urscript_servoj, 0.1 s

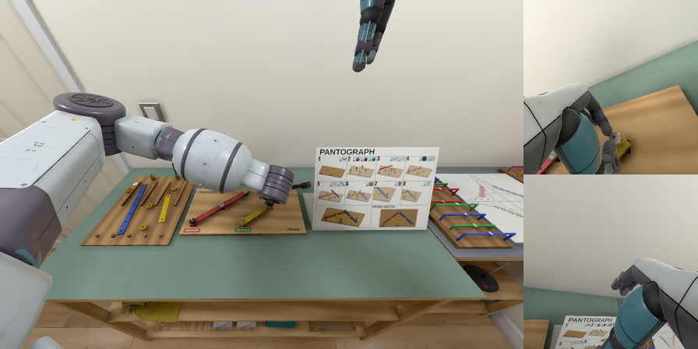R joints 138 29 -74 101 77 -105 74, 689 -14 528, 0 0 -100, 99 -11 0, 119, tips 21 -14 152, 30 130 154, 6 130 155. L joints 118 44 -112 124 45 -96 126, 648 180 53, 7 4 -100, -75 -65 -8, 2, tips 24 -41 133, 27 -72 136, 9 -55 84. Torso joints 452. Base. Camera 211 29 569, 72 27 -63, 35 -94 0
servoj([2.4078, 0.5095, -1.2871, 1.7671, 1.3508, -1.8285, 1.2874]) # right
rq_move(0) # right
set_thumb([0.021, -0.014, 0.152]) # right
set_index([0.030, 0.130, 0.154]) # right
set_middle([0.006, 0.130, 0.155]) # right
servoj([2.0601, 0.7705, -1.9475, 2.1719, 0.7858, -1.6814, 2.2057]) # left
rq_move(252) # left
set_thumb([0.024, -0.041, 0.133]) # left
set_index([0.027, -0.072, 0.136]) # left
set_middle([0.009, -0.055, 0.084]) # left
set_torso([0.452])
set_base([0.000, 0.000, 0.0000])

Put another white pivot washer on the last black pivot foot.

servoj([2.4041, 0.5100, -1.2887, 1.7689, 1.3499, -1.8265, 1.2890]) # right
servoj([2.0581, 0.7653, -1.9628, 2.1677, 0.7783, -1.6739, 2.2178]) # left
rq_move(255) # left
set_thumb([0.024, -0.044, 0.132]) # left
set_index([0.027, -0.069, 0.135]) # left
set_middle([0.009, -0.055, 0.085]) # left
set_torso([0.453])
set_base([0.000, 0.000, 0.0004])
